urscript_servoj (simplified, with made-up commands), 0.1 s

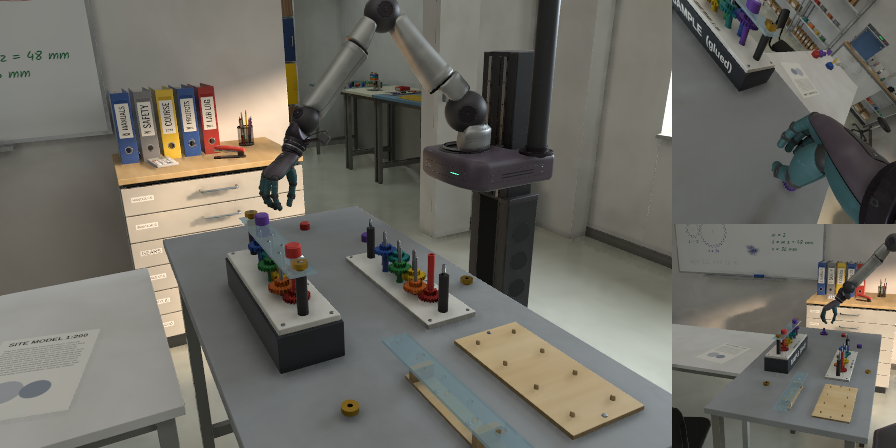R joints 33 41 18 101 47 18 -84, 584 -86 112, -1 2 -100, 94 35 0, 22, tips 15 29 124, 21 65 125, 4 67 125, -12 67 122, -28 70 109. Torso joints 753. Base. Camera 1013 1205 532, -39 -86 -34, -91 42 -4
servoj([0.5747, 0.7159, 0.3214, 1.7551, 0.8197, 0.3067, -1.4659])
rq_move(196)
set_thumb([0.015, 0.029, 0.124])
set_index([0.021, 0.065, 0.125])
set_middle([0.004, 0.067, 0.125])
set_ring([-0.012, 0.067, 0.122])
set_little([-0.028, 0.070, 0.109])
set_torso([0.753])
set_base([0.000, 0.000, 0.0000])

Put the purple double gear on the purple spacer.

servoj([0.6076, 0.8046, 0.2635, 1.6065, 0.7804, 0.3896, -1.4813])
rq_move(190)
set_thumb([0.015, 0.027, 0.124])
set_index([0.021, 0.066, 0.125])
set_middle([0.004, 0.067, 0.126])
set_ring([-0.012, 0.068, 0.122])
set_base([0.000, 0.000, -0.0001])
